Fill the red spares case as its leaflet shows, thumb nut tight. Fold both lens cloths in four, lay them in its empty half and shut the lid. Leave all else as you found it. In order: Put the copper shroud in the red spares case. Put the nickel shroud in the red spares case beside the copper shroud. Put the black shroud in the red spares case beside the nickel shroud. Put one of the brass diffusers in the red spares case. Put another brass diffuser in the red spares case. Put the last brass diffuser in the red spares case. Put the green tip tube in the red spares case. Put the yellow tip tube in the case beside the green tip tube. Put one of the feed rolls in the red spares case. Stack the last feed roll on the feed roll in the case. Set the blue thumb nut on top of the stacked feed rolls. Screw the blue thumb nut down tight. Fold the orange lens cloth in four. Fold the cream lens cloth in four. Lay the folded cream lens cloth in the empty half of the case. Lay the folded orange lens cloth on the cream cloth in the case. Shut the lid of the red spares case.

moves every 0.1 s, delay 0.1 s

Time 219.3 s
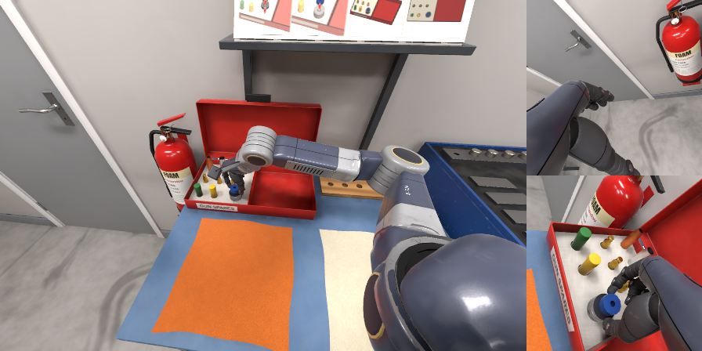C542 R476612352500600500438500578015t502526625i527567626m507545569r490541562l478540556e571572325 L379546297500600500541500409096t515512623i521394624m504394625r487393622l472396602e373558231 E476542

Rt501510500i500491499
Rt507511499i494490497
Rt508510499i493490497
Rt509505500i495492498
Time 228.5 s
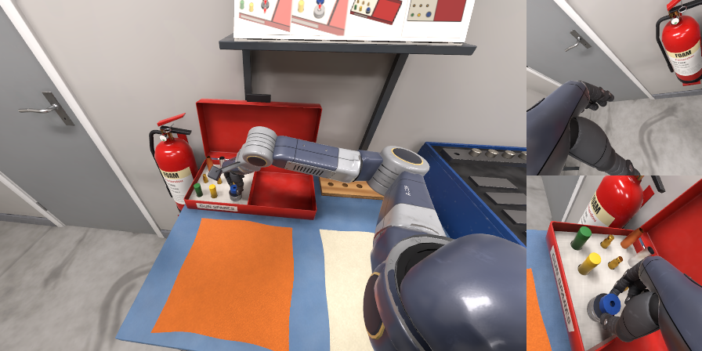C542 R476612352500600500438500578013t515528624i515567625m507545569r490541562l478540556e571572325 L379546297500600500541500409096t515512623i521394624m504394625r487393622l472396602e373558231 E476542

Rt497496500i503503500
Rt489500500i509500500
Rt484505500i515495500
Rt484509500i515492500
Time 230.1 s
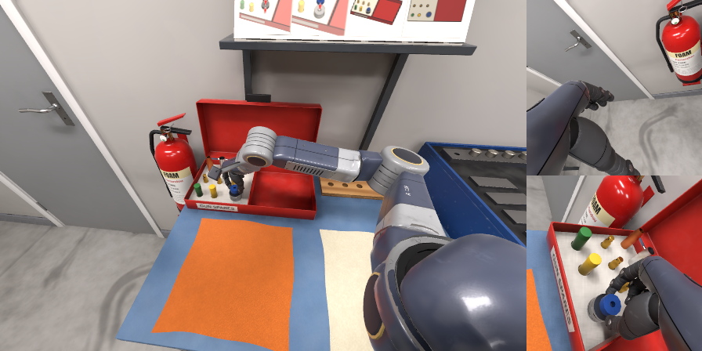C542 R476612352500600500438500578012t509528625i520566626m507545569r490541562l478540556e571572325 L379546297500600500541500409096t515512623i521394624m504394625r487393622l472396602e373558231 E476542

Rt508510497
Rt503498500i499501500
Rt501495500i499504500
Rt499496500i500504500
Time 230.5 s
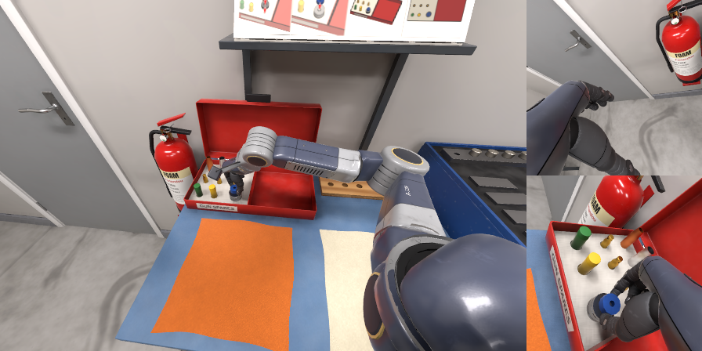C542 R476612352500600500438500578015t515526625i515568626m507545569r490541562l478540556e571572325 L379546297500600500541500409096t515512623i521394624m504394625r487393622l472396602e373558231 E476542

Rt493498500i507501500
Rt486503500i514497500
Rt483508500i516493500
Rt488509499i511491499
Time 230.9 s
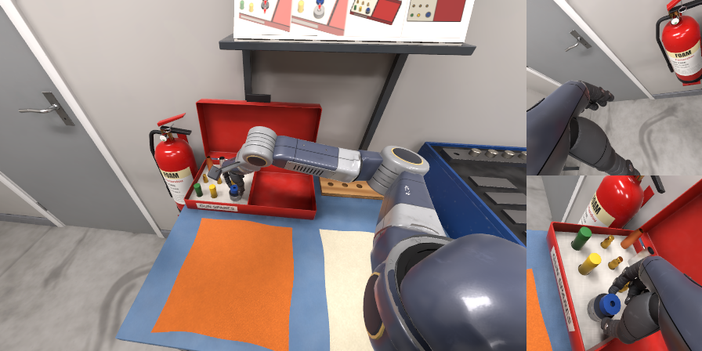C542 R476612352500600500438500578019t508524625i522570626m507545569r490541562l478540556e571572325 L379546297500600500541500409096t515512623i521394624m504394625r487393622l472396602e373558231 E476542

Rt497510499i503491499
Rt505510499i496490498
Rt508510500i493490498
Rt509505500i494492498
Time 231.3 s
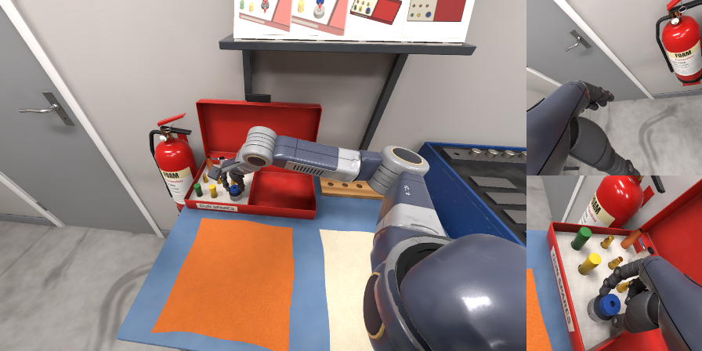C542 R476612352500600500438500578002t499535624i531560625m507545569r490541562l478540556e571572325 L379546297500600500541500409096t515512623i521394624m504394625r487393622l472396602e373558231 E476542

Ri495493498
Rt509505499i494494497
Rt510505499i493494497
R501500499t511505498i493494497
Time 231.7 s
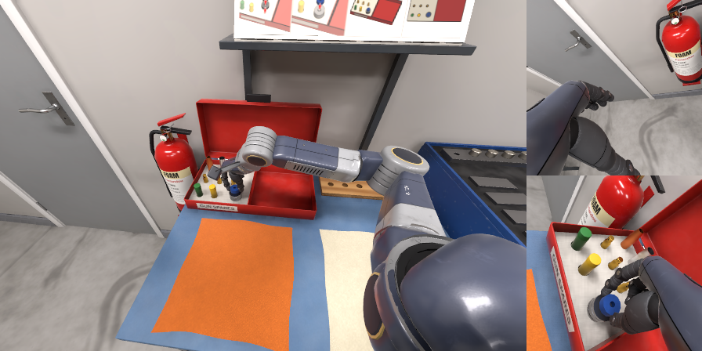C542 R476612352500600500438500578006t502533624i527562626m507545569r490541562l478540556e571572325 L379546297500600500541500409096t515512623i521394624m504394625r487393622l472396602e373558231 E476542

Rt511506498i493493497
Rt511507498i493492497
Rt510508497i494491497
hold
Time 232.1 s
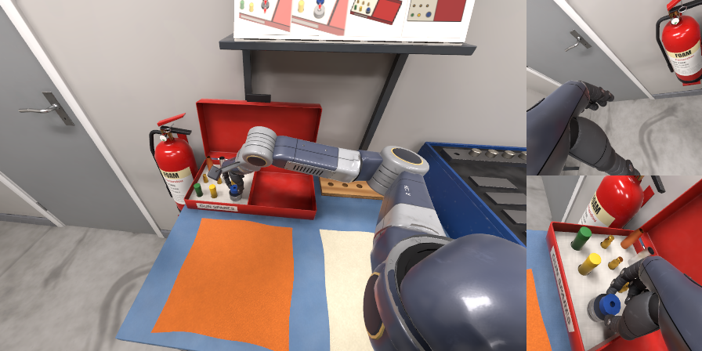C542 R476612352500600500438500578011t510529624i520566625m507545569r490541562l478540556e571572325 L379546297500600500541500409096t515512623i521394624m504394625r487393622l472396602e373558231 E476542

Rt503498500i498501500
Rt501495500i499504500
Rt500495500i500504500
Rt495497500i504502500
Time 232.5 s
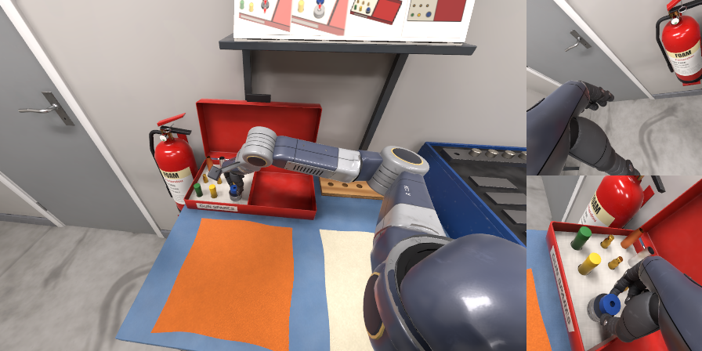C542 R476612352500600500438500578015t515526624i515568625m507545569r490541562l478540556e571572325 L379546297500600500541500409096t515512623i521394624m504394625r487393622l472396602e373558231 E476542

Rt488501500i510499500
Rt484506500i515494500
Rt486508500i513492500
Rt494509500i506492500
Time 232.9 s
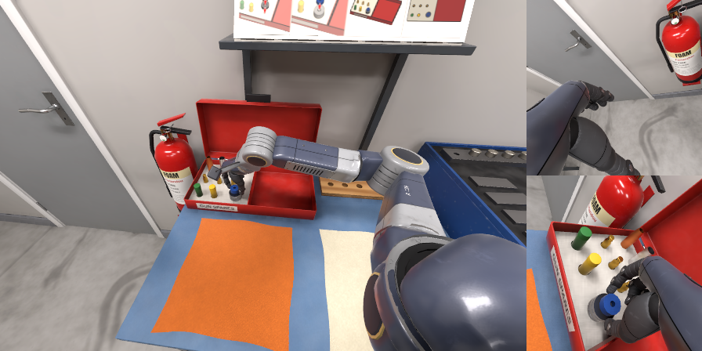C542 R476612352500600500438500578014t501526624i528567625m507545569r490541562l478540556e571572325 L379546297500600500541500409096t515512623i521394624m504394625r487393622l472396602e373558231 E476542

Rt503510500i498491499
Rt508511499i494490497
Rt509507500i494492498
hold
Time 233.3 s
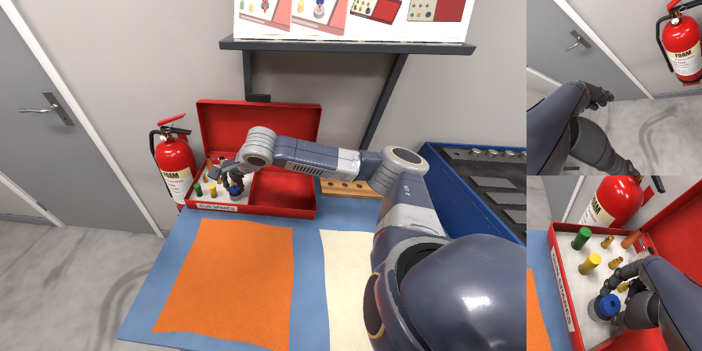C542 R476612352500600500438500578002t500535625i530560625m507545569r490541562l478540556e571572325 L379546297500600500541500409096t515512623i521394624m504394625r487393622l472396602e373558231 E476542

Rt508504500i496493498
Ri496493498
hold
Rt507505499i496493497
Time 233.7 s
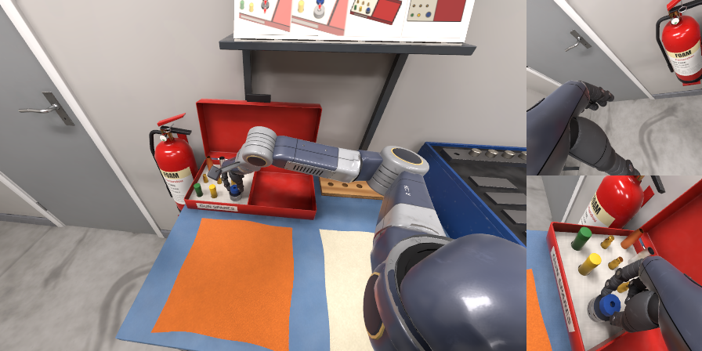C542 R476612352500600500438500578004t502534625i528561626m507545569r490541562l478540556e571572325 L379546297500600500541500409096t515512623i521394624m504394625r487393622l472396602e373558231 E476542

hold
Rt507506499i496493497
hold
Rt505508498i497492497
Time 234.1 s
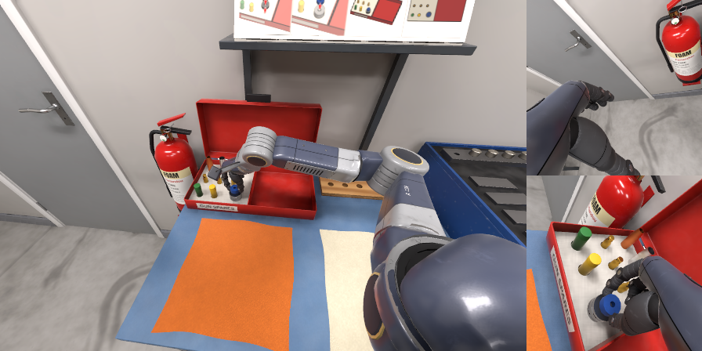C542 R476612352500600500438500578006t503533624i527562625m507545569r490541562l478540556e571572325 L379546297500600500541500409096t515512623i521394624m504394625r487393622l472396602e373558231 E476542

Rt501504499i499495498
Rt497498500i502501500
Rt496496500i503503500
Rt499495500i500504500
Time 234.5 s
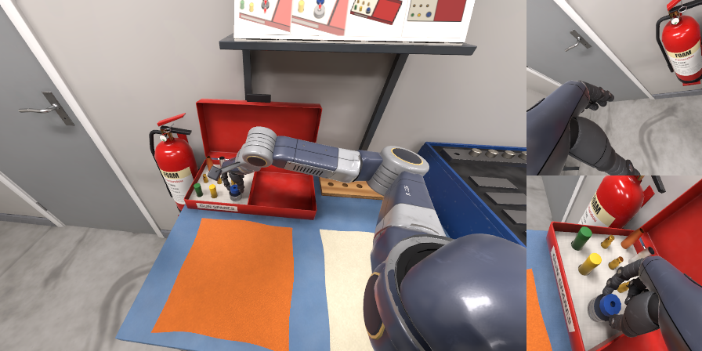C542 R476612352500600500438500578008t501531624i528563625m507545569r490541562l478540556e571572325 L379546297500600500541500409096t515512623i521394624m504394625r487393622l472396602e373558231 E476542

Rt505493500i495506500
Rt511494500i490506500
Rt513495500i489504500
Rt499501500i501499500
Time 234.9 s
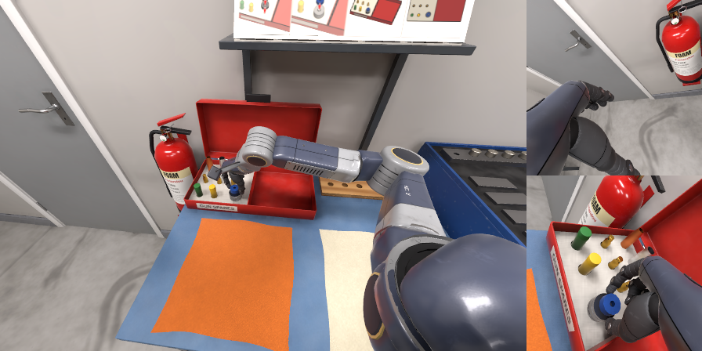C542 R476612352500600500438500578019t510524624i519571625m507545569r490541562l478540556e571572325 L379546297500600500541500409096t515512623i521394624m504394625r487393622l472396602e373558231 E476542

Rt502499500i497500500m500499504r500500502l500500501
Rt504499500i497500500l500500502
Rt507504500i494502500m500499504r500499504l501499504
Rt503506500i497497500
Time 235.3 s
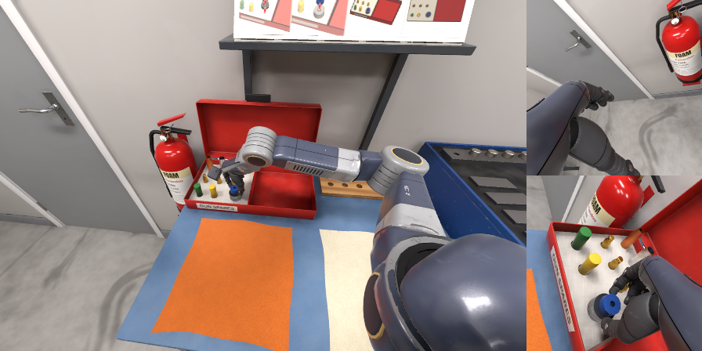C542 R476612352500600500438500578019t513523624i517570625m507544573r491541564l478540557e571572325 L379546297500600500541500409096t515512623i521394624m504394625r487393622l472396602e373558231 E476542

Rt501505500i499496500
Rt500502500i500495500
Rt500499500i500494500
Rt501504499i501496499r499500499l500500499
Rt501509498i501492498m500500497r500500497l500500497
Rt501511498r500500497
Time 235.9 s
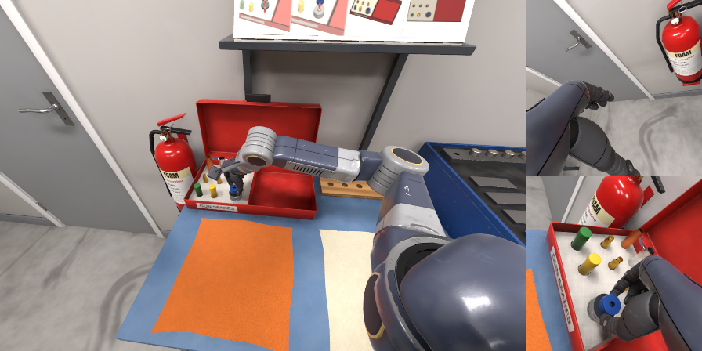C542 R476612352500600500438500578013t515527625i515567626m507544574r490540566l479539560e571572325 L379546297500600500541500409096t515512623i521394624m504394625r487393622l472396602e373558231 E476542

Ri501492498m500500497r500500497l501500497
Rm500500497r500500497l501500498
Rm500500497r500500497l500500498
Ri501491498m500500497r500500497l500500498
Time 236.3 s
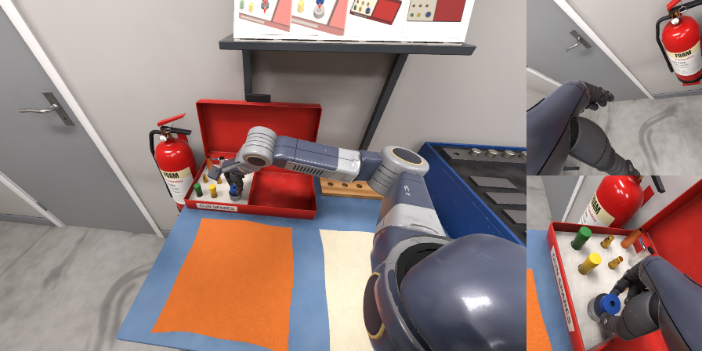C542 R476612352500600500438500578012t515528625i515567625m507544570r490540562l479540556e571572325 L379546297500600500541500409096t515512623i521394624m504394625r487393622l472396602e373558231 E476542

hold
Rm500500497r500500497l500501498
hold
hold
Rm500500497r499501498l500501498
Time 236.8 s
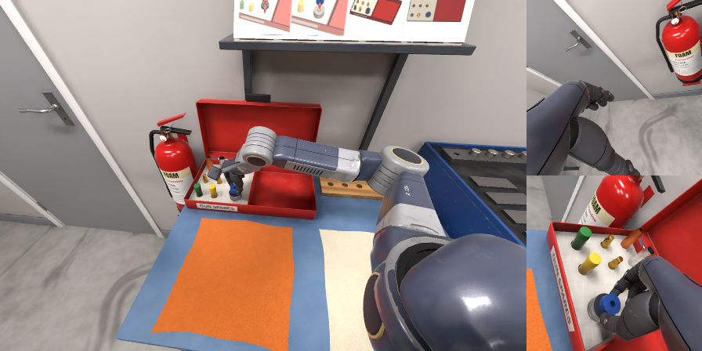C542 R476612352500600500438500578012t515528625i515567625m507544565r491540558l479540553e571572325 L379546297500600500541500409096t515512623i521394624m504394625r487393622l472396602e373558231 E476542

hold
hold
Rm500501499r500502499l500501499
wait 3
Rt501507498i501493498m500500501r500500501l500500501
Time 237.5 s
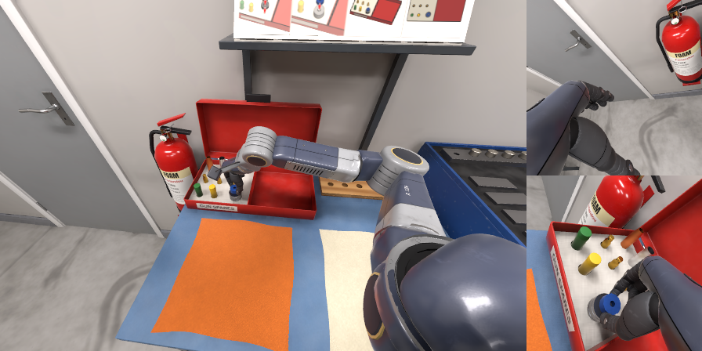C542 R476612352500600500438500578012t515528625i515567625m507545562r490542556l478542551e571572325 L379546297500600500541500409096t515512623i521394624m504394625r487393622l472396602e373558231 E476542

Rt500498500i500503500m500500502r500499502
Rt499495500i501505500m500499503l500499502
Rt494497500i505504500r500499502
Rt488500500i511499500m500500502r500500502l501499502
Rt485506500i515494500m500500502r500500502
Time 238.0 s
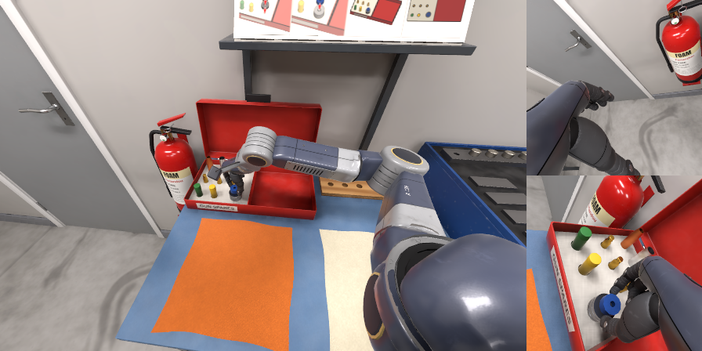C542 R476612352500600500438500578018t509525625i521571625m507544565r490541559l478541553e571572325 L379546297500600500541500409096t515512623i521394624m504394625r487393622l472396602e373558231 E476542

Rt487508500i512492500r500500502
Rt495509500i505492500m500500502l500500501
Rt504510500i498491499
Rt509511500i494490498r500500501l500500501
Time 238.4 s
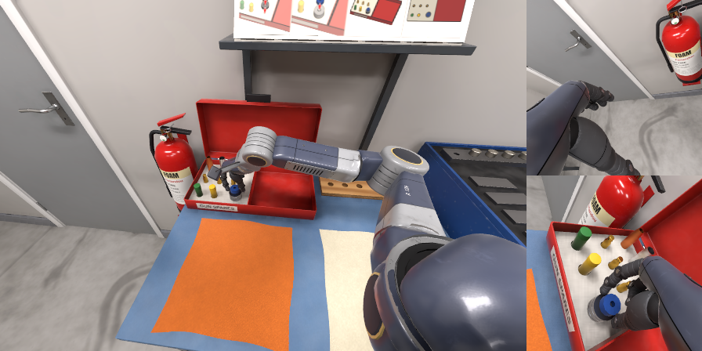C542 R476612352500600500438500578005t498533625i532562626m507544568r490541560l478541554e571572325 L379546297500600500541500409096t515512623i521394624m504394625r487393622l472396602e373558231 E476542

Rt509507500
Rt509506500i495493498
Rt509505499i494494497m500500501
Rt510505498i493494497
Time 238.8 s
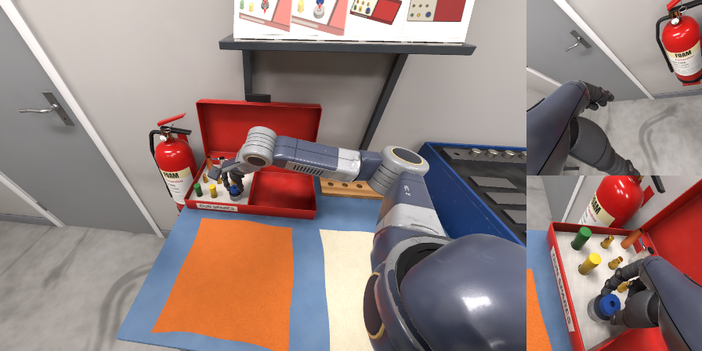C542 R476612352500600500438500578003t501534625i529561626m507544568r490541561l478541555e571572325 L379546297500600500541500409096t515512623i521394624m504394625r487393622l472396602e373558231 E476542

Rt511505498i493494497r500500501
Rt512506498i493493498
Rt512508498i493493498
Rt512509498i494492498
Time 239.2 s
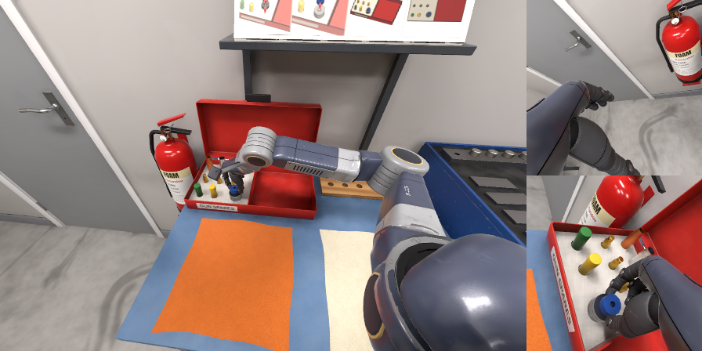C542 R476612352500600500438500578011t507529625i521566626m507544569r490541562l478541555e571572325 L379546297500600500541500409096t515512623i521394624m504394625r487393622l472396602e373558231 E476542

Rt510511497l500500501
Rt505501500i497500500
Rt504498500i499503500
Rt503496500i499504500
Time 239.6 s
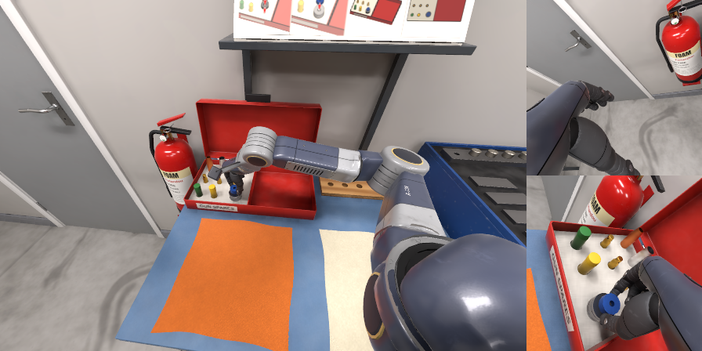C542 R476612352500600500438500578014t514527625i515568626m507544569r490541562l478541556e571572325 L379546297500600500541500409096t515512623i521394624m504394625r487393622l472396602e373558231 E476542

Rt499497499i502503499
Rt490500499i508500499
Rt484504500i515496500
Rt483508500i515493500
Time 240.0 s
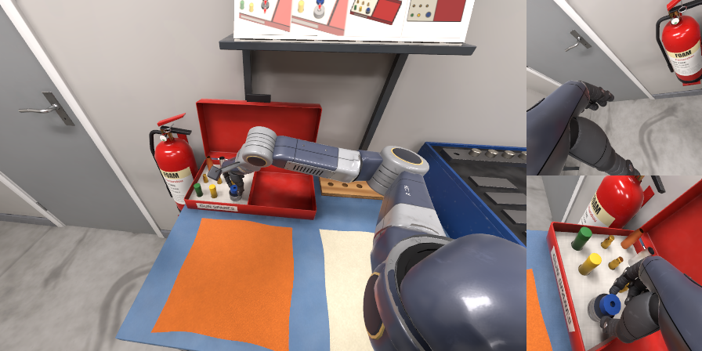C542 R476612352500600500438500578017t507525625i523570625m507544569r490541562l478541556e571572325 L379546297500600500541500409096t515512623i521394624m504394625r487393622l472396602e373558231 E476542

Rt491509500i509492500
Rt500510500i501491499
Rt507511499i495490498
Rt509510499i494490497
